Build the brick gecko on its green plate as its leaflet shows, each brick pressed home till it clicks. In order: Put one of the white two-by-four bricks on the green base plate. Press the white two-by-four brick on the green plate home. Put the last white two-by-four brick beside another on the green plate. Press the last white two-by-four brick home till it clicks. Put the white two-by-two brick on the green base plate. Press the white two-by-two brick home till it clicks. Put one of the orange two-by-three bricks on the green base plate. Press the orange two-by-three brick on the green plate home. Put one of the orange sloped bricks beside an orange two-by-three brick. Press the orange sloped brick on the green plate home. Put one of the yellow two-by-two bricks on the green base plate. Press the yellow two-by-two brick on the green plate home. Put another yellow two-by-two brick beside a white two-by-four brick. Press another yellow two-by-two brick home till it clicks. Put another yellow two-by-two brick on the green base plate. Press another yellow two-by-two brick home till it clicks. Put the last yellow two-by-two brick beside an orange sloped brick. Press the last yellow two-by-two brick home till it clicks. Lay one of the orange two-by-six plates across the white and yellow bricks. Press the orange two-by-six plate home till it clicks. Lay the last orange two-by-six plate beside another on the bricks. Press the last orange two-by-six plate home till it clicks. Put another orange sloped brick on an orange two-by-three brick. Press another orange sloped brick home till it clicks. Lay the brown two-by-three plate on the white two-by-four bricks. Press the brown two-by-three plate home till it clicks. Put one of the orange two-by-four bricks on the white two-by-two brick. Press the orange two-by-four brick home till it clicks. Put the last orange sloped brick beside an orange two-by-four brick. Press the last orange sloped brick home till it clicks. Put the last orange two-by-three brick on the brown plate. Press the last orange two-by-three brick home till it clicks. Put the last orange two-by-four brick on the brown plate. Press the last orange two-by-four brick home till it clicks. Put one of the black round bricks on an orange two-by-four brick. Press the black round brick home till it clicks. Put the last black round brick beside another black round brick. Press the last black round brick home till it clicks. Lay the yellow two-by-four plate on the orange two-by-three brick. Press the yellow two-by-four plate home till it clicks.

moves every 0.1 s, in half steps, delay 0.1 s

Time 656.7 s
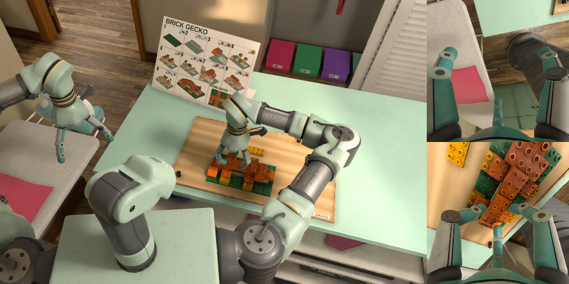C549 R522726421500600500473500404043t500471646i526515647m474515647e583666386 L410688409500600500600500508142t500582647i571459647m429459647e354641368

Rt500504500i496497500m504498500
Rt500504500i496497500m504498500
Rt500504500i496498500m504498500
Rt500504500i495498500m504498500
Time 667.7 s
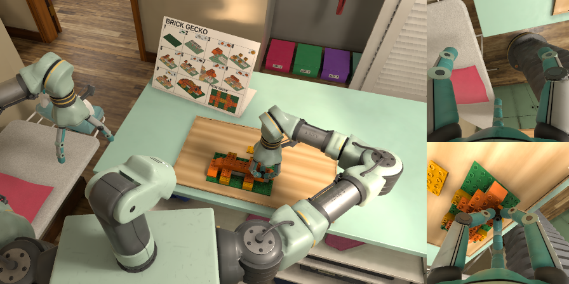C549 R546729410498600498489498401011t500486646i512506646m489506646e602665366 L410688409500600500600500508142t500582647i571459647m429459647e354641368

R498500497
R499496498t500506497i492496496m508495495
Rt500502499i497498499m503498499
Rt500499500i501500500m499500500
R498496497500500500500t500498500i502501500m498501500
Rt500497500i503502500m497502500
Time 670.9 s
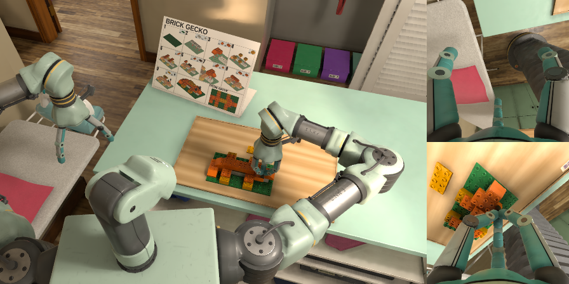C549 R546725410500600500489500401000t500494647i507504647m494504648e602663366 L410688409500600500600500508142t500582647i571459647m429459647e354641368

Rt500518490i478487484m523486483
Rt500526482i469482472m532480471
Rt500525483i470482473m531481472
R501504497t500525483i469482473m531480471
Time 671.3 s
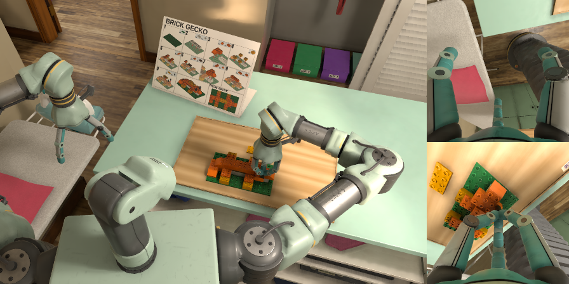C549 R546725410500600500489500401000t500495646i506504647m495504647e602663366 L410688409500600500600500508142t500582647i571459647m429459647e354641368

hold
R501502497
R501494497m532480471
R502484499
R505474504m531480471
R515468514500498500500
R537474543500494500500
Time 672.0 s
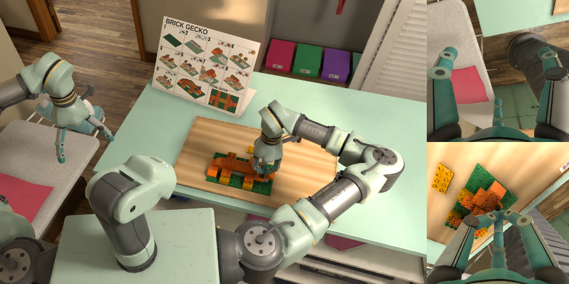C549 R547722411500600499490499401000t500496646i506504647m495504647e602662366 L410688409500600500600500508142t500582647i571459647m429459647e354641368

R564484575502490499500i470482473m531481472
R589492606500488500500t500515489i479487482m522486481
R605496627502486499500t500497497i498498495m502497494
R615496637502486499500t500484500i512506500m487506499
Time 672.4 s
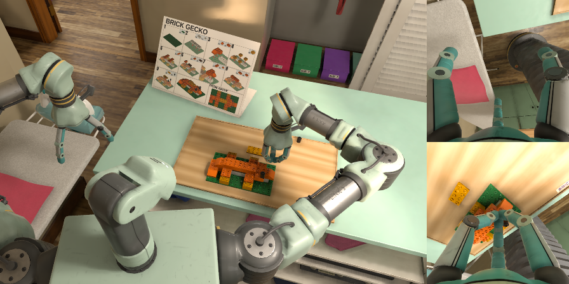C549 R556721422500600499494499400000t500495646i506504646m495504647e601661367 L410688409500600500600500508142t500582647i571459647m429459647e354641368

R618498638502484499500t500485501i513508501m486507500
R611508628502486499500t500487502
R601516617502486499500
R590534601503488498500
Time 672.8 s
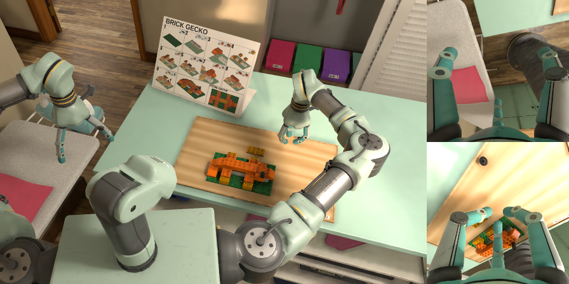C549 R576722446499600499503499400026t500478647i518511647m482510646e593660377 L410688409500600500600500508142t500582647i571459647m429459647e354641368

R574554585503490498500
R556560563502492496500
R533546538
R516526516
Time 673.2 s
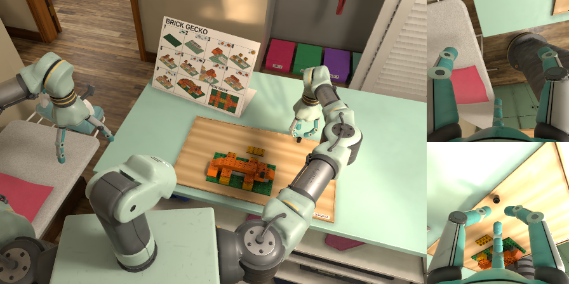C549 R586730458500600499508499400028t500478647i519511647m481511646e582664387 L410688409500600500600500508142t500582647i571459647m429459647e354641368

hold
hold
hold
hold
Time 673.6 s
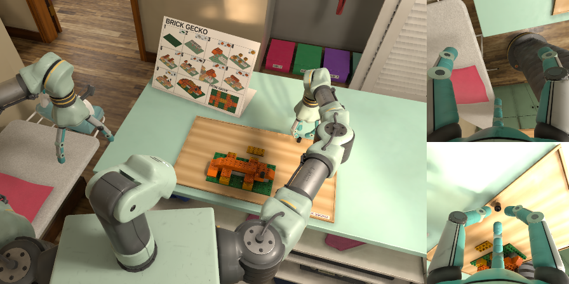C549 R587732458501600500508500400028t500478647i519511647m481511646e581665388 L410688409500600500600500508142t500582647i571459647m429459647e354641368

hold
R498506497
R498516497501500502500
R497532495
R497544495t500505500i496497500m504498500
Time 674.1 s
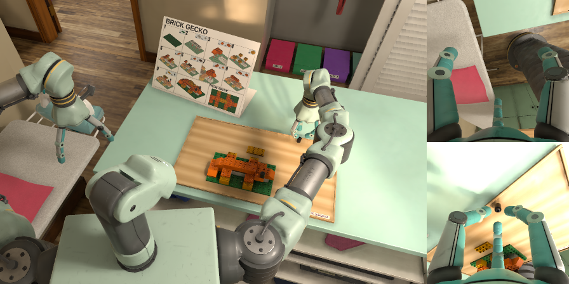C549 R586733459500600500508500400028t500478647i519511647m481511646e581667388 L410688409500600500600500508142t500582647i571459647m429459647e354641368

R498538497i495497500
R499526496t500505500m504498500
R498510497500500500500t500505500i495497500m504498500
Rt500505500i495497500m504498500
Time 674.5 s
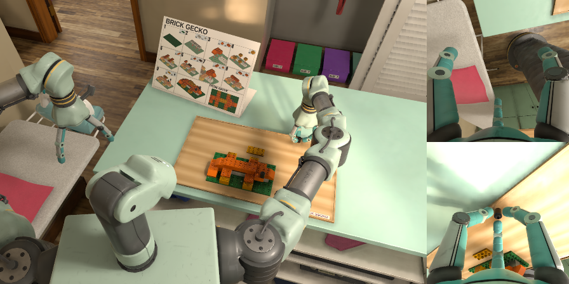C549 R587739459500600500508500400019t500483647i515508647m485509647e580670388 L410688409500600500600500508142t500582647i571459647m429459647e354641368

Rt500505500i495497500m504498500
Rt500505500m505497500
Rt500503498i495498497m504498498
Rt500506496i491495494m508496495
